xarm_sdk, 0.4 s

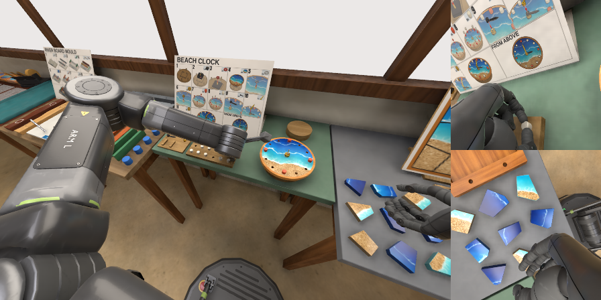R 435 -271 899, 71 34 -61, -55 -26 -79, 20, tips 15 30 125, 21 65 125, 4 65 125, -13 65 121, -27 67 109. L 504 178 793, 4 2 -100, -85 -52 -4, 1, tips 18 -34 106, 18 -58 108, 6 -44 66, -10 -40 58, -21 -40 53. Base. Camera 157 31 1255, 59 29 -75, 37 -93 -7
right.set_servo_cartesian([435.4, -271.1, 899.4, -127.8, 0.1, -64.4])
right.set_gripper_position(178)
right.move_thumb(15.4, 29.5, 124.6)
right.move_index(21.1, 64.7, 125.0)
right.move_middle(4.5, 64.7, 124.9)
right.move_ring(-12.8, 64.9, 121.1)
right.move_little(-27.2, 66.6, 109.1)
left.set_servo_cartesian([504.1, 177.9, 792.7, -177.5, 0.0, -58.5])
left.set_gripper_position(10)
left.move_thumb(17.8, -34.4, 106.1)
left.move_index(18.4, -57.6, 107.6)
left.move_middle(6.4, -43.6, 65.7)
left.move_ring(-9.8, -40.4, 58.3)
left.move_little(-21.3, -40.4, 52.9)
base.move(0.0, 0.0, 0.0)

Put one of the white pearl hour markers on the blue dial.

right.set_servo_cartesian([435.5, -271.0, 899.3, -127.8, 0.1, -64.4])
right.set_gripper_position(182)
right.move_thumb(15.3, 29.2, 124.8)
right.move_index(21.1, 64.7, 125.1)
right.move_middle(4.5, 65.0, 124.6)
right.move_ring(-12.8, 64.8, 121.1)
right.move_little(-27.0, 67.0, 109.0)
left.set_servo_cartesian([504.7, 178.3, 799.3, -177.5, 0.0, -58.5])
left.set_gripper_position(4)
left.move_thumb(17.6, -37.7, 104.2)
left.move_index(18.7, -54.1, 105.9)
left.move_middle(6.4, -44.6, 64.2)
left.move_ring(-10.0, -42.6, 57.2)
left.move_little(-21.0, -40.7, 52.3)
base.move(0.1, 0.0, 0.0)
